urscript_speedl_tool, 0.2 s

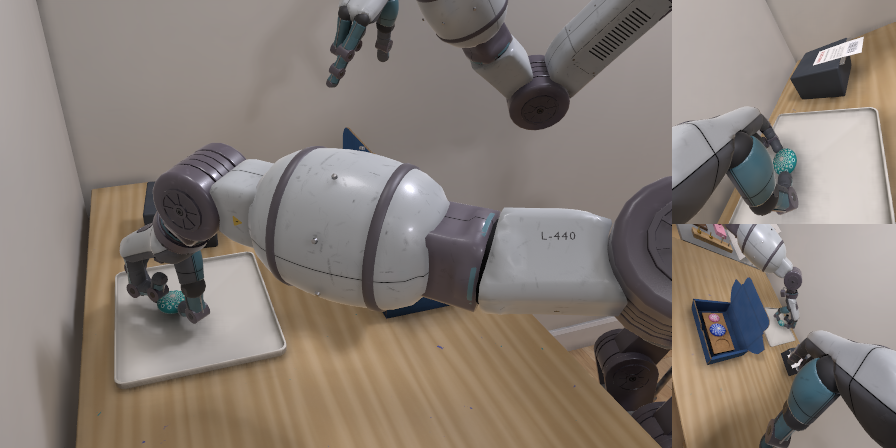R 41 263 984, -12 97 21, -62 9 -78, 86, tips 21 -14 152, 22 129 153, 8 55 93. L -223 502 626, -1 100 0, 85 1 -53, 20, tips 24 -29 133, 25 -86 135, 9 -54 87. Base. Camera 1321, 0 50 86, 100 -1 0

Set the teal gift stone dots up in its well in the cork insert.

speedl(in_tool([0.000, 0.000, 0.000, 0.00, 0.00, 0.00]), a=5) # right
rq_move(72) # right
set_thumb([0.000, 0.000, 0.000]) # right
set_index([0.000, 0.000, 0.000]) # right
set_middle([0.000, 0.000, 0.000]) # right
speedl(in_tool([0.010, 0.078, -0.141, 0.00, 0.00, 0.00]), a=5) # left
rq_move(244) # left
set_thumb([0.000, 0.000, 0.000]) # left
set_index([0.000, 0.000, 0.000]) # left
set_middle([0.000, -0.002, -0.012]) # left
set_base([0.000, 0.000, 0.00])
